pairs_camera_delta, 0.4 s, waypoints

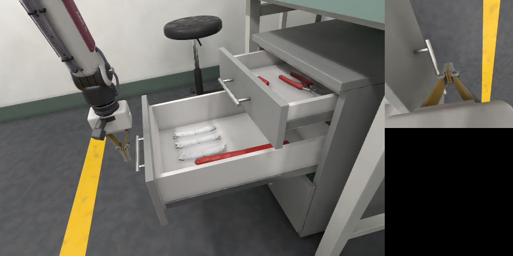R -200 85 695, 11 76 64, -97 22 -9, 0. Camera 510, -12 -80 -59

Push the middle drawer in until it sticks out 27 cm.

position x=+70 y=-13 z=+7 rotation rx=+0.5 ry=+0.4 rz=-0.6
